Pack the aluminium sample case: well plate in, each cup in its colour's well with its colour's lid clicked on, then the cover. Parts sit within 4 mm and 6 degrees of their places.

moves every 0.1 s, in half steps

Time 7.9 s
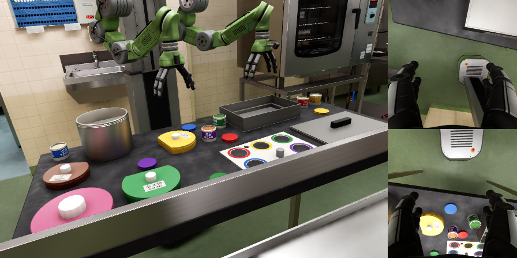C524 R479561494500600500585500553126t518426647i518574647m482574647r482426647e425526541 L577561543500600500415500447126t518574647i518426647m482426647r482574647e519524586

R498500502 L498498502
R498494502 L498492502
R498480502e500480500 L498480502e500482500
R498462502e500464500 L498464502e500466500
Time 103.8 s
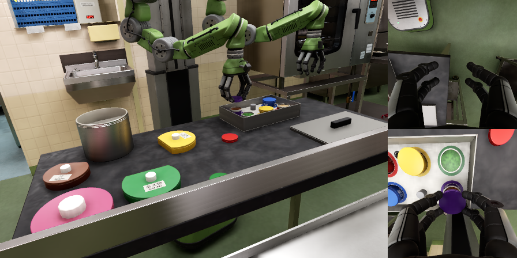C524 R538571487500600500409500458035t519475646i518526646m482526646r482474646e472525524 L635564546500600500591500541054t519535647i518465646m482465646r482536647e566520575

Ri502466485m502465485r502534485
Ri502466485m502465485r502534485
R498510502i502466485m502465485r502534485
R498528502i502466485m502465485r502534485
R500538500i502466485m502465485r502534485
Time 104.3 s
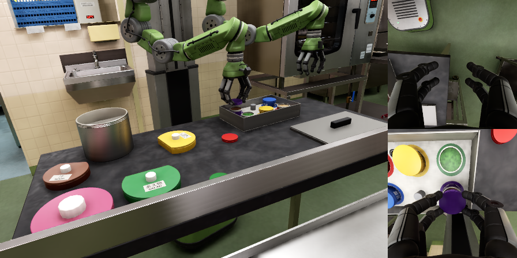C524 R538575487500600500409500458035t519475646i518526646m482526646r482474646e472527524 L635564546500600500591500541054t519535647i518465646m482465646r482536647e566520575

R500536500i502466485m502465485r502534485
R498530500498500498500i502466485m502465485r502534485
R496526501i502466485m502465485r502534485
R496522501i502466485m502465485r502534485
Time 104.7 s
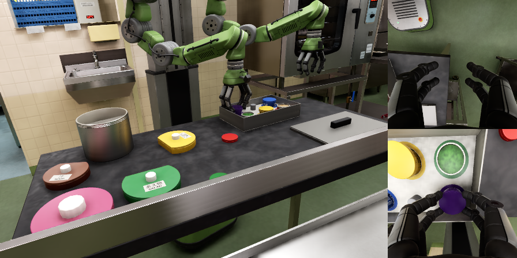C524 R538581486501600499409500459035t519475646i518526646m482526646r482474646e471530524 L635564546500600500591500541054t519535647i518465646m482465646r482536647e566520575

R498522502i502466485m502465485r502534485
R496530501i502466485m502466485r502534486
R496538501
R496540501
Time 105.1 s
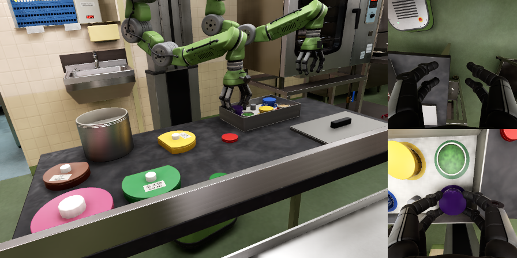C524 R539582486502600498409501459035t519476645i518526645m482527645r482475645e472530524 L635564547500600499591500541054t519535647i518465646m482465646r482536647e566520575

R494540501
R494528501
R494506501
R494496501t500512496i500482495m500481495r500518495
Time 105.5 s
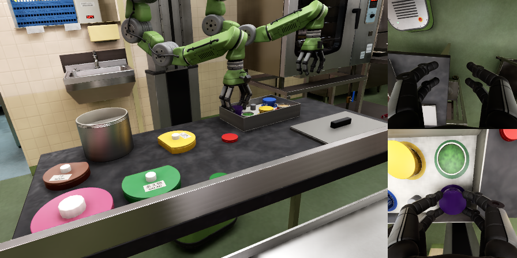C524 R539581486501600499409500459035t519475645i518526645m482527645r482474645e471530524 L636564546500600500591500541054t519535647i518465646m482465646r482536647e566520575

R494500501t500501500i500499500m500500501r500501500
R493500503t500499500i500501500m500501500r500500499
Rt500499500i500501500m500501500r500499500
R493502503t500499500i500501500m500501500
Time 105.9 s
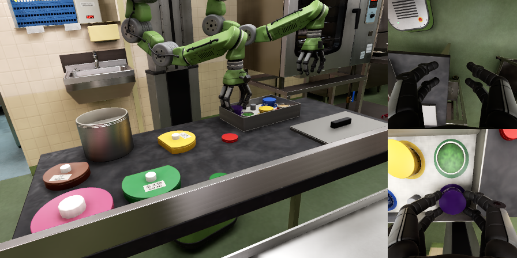C524 R538581487501600499409500458040t519473646i518529646m482529646r482472645e471530525 L635564547500600500591500541054t519535647i518465646m482465646r482536647e566520575

Rt500498500i500502500m500502500r500499500
Rt499493500i500506500m500506500r500494500
Rt499491501i500507501m500508501r500492501
Rt499493501i500508501m500509501
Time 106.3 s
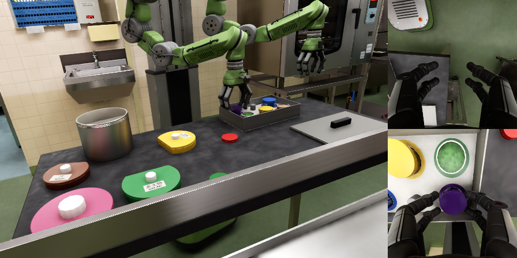C524 R538581487501600499409500459051t519466646i518533646m482533646r482466646e471530525 L636564546500600500591500541054t519535647i518465646m482465646r482536647e566520575

Rt500498501i500507501m500509501r500497501
Ri500506501m500508500
Rt500501500
Rm500505500
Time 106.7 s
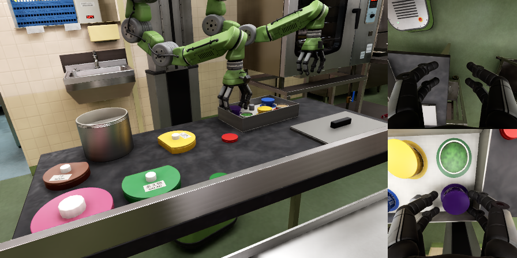C524 R538581487501600499409500458057t519465647i518538647m482539646r482465647e471530525 L635564546500600500591500541054t519535647i518465646m482465646r482536647e566520575

hold
Ri500501500
R498490500m500502501
R496470499i500500499
R496456501i500497500m500498500
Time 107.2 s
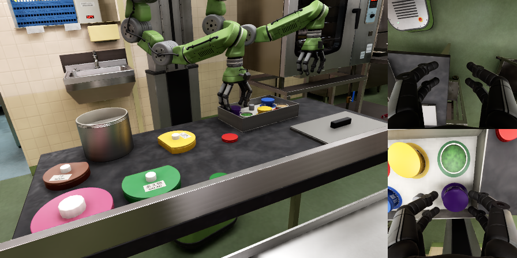C524 R538577487501600499409500459057t518465647i518539647m482541647r482465647e471529525 L635564546500600500591500541054t519535647i518465646m482465646r482536647e566520575

R498454502m500495500
R500464502i500497500m500495500
R498482500m500496500
R498496500
